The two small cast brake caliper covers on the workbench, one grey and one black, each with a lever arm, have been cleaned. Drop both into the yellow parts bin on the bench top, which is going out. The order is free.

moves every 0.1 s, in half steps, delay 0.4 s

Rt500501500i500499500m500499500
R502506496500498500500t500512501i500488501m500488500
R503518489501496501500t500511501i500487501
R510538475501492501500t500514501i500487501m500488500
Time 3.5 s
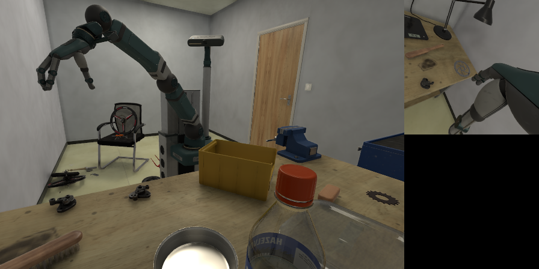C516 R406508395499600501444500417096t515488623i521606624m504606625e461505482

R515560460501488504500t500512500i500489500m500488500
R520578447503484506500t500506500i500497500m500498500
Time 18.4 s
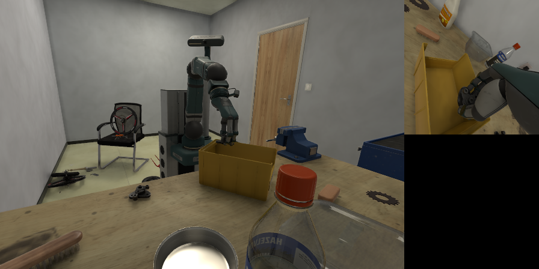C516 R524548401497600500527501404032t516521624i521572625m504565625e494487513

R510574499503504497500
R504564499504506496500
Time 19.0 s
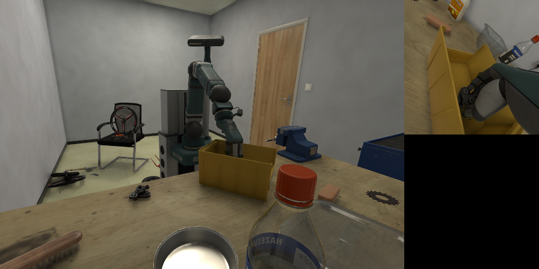C516 R529568402498600503528504404033t515520624i521572625m504565625e496488508

R500506500t500497500i500504500m500503500
Rt500495500i500505500m500505500
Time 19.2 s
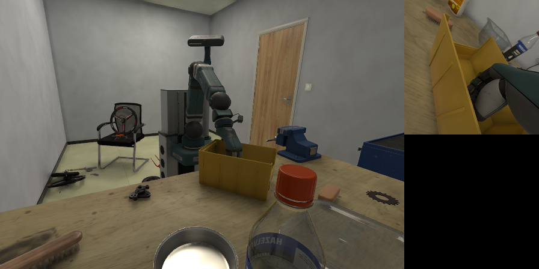C516 R530574402500600505526504403033t515520624i521572625m504565625e497489506

Rt500491500i500510500m500515499
Rt500495500i500506500m500514499
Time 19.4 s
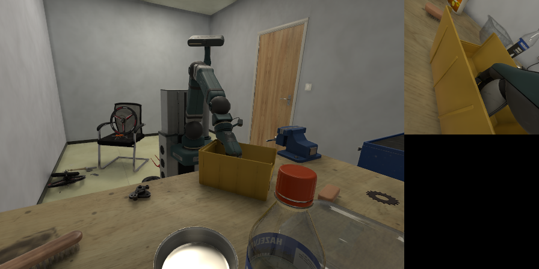C516 R530577402501600505524504403033t515520624i521572625m504565626e497489505

Rt500498500i500503500m500510499
Rm500503500
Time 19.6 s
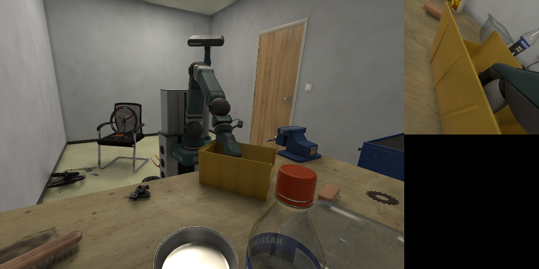C516 R530578402501600505524504403036t515519624i521573625m504566626e497489504

R500490500500498500500
R501476499500496503500
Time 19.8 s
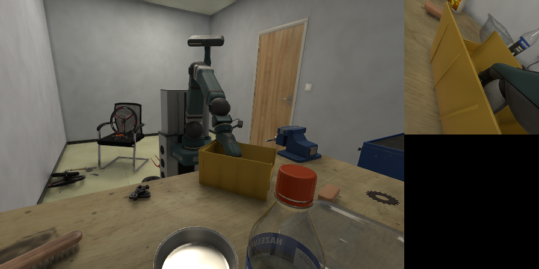C516 R530578402501600505524504403044t515515624i521577625m504571626e497489504

R501450499497494503500
R501426499496492504500
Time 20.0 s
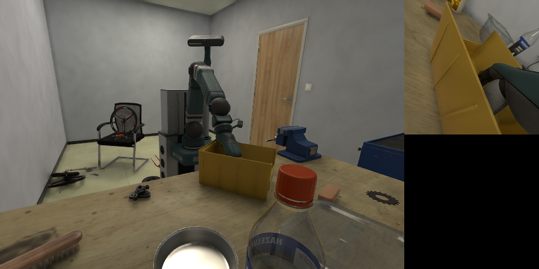C516 R530578402501600505524504403053t515512624i521581625m504580625e497489504

R497408500
R492400500497500500500t500497500i500504500m500503500
